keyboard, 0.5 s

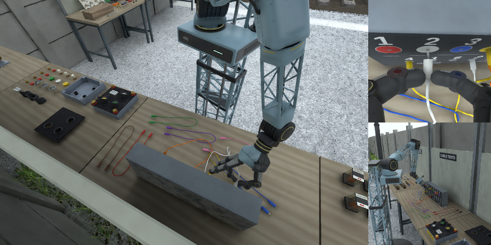R 195 697 235, -43 79 -43, -83 -16 54, 6, tips 0 -18 159, 30 106 172, 0 11 161, -30 93 177. Camera 855, -2 78 62, 100 3 0

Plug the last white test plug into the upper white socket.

> a4 s6 e2 x6 index 0 2 -1 middle 0 0 -1
